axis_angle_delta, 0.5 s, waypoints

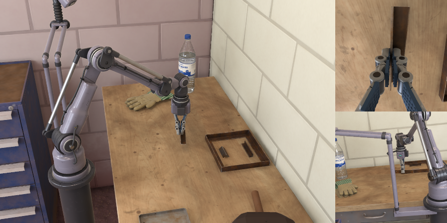R 451 181 78, -1 0 -100, 98 -20 -1, 2. Camera 126 -1167 1020, 17 84 -52, 98 -20 0

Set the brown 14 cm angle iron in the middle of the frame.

position: 17.2 -7.7 0.2; rotation: -0.01 -0.01 1.00 9.6; gripper: 0.0
